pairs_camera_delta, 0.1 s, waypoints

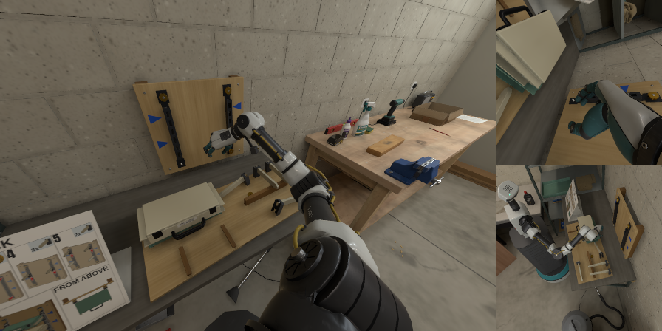R -138 -56 732, -35 38 86, -89 16 -43, 44, tips 15 17 124, 23 76 125, 6 77 125, -10 40 66, -21 39 60. Base. Head -51 36. Camera 632, 2 -80 -60

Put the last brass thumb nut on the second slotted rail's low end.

position x=+76 y=+80 z=+33 rotation rx=-14.5 ry=+4.8 rz=-12.1 grip=+1 thumb thumb_x=-1 thumb_y=-1 thumb_z=+0 index index_x=+0 index_y=+0 index_z=+0 middle middle_x=+0 middle_y=+0 middle_z=+0 ring ring_x=+0 ring_y=+0 ring_z=-1 little little_x=+0 little_y=+0 little_z=+0 | base forward=+0 left=+1 turn_left=+0.0 | head pan=+0.8 tilt=-0.1
